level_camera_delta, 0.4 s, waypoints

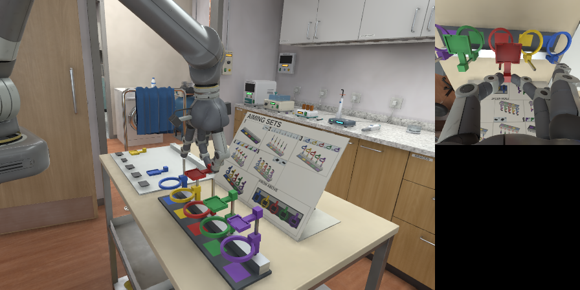R -5 246 648, 9 99 11, -55 -4 84, 10, tips 0 -18 175, 30 103 173, 0 15 177, -30 95 176. Base. Camera 431, 1 29 96, 100 -5 0

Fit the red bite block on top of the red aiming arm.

R503504492500500500490t500517493i500506496m500475488r500500500 B499500500
